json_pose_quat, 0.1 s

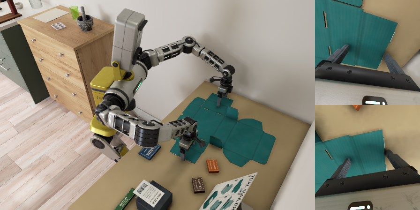R 420 -113 16, 2 6 -100, -23 -97 -6, 105. L 523 337 16, -1 -7 -100, 22 97 -7, 106. Base. Camera 568 -917 1082, -27 69 -68, 94 33 -3
{"right": {"position": [0.420, -0.113, 0.016], "rotation": [0.032, -0.993, 0.114, -0.007], "gripper": 0.105}, "left": {"position": [0.523, 0.337, 0.016], "rotation": [0.003, -0.113, -0.993, 0.034], "gripper": 0.106}, "base": [0.000, 0.000, 0.000]}

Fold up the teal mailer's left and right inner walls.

{"right": {"position": [0.422, -0.106, 0.014], "rotation": [0.035, -0.993, 0.114, -0.004]}, "left": {"position": [0.522, 0.330, 0.014], "rotation": [0.004, -0.113, -0.993, 0.036], "gripper": 0.105}}
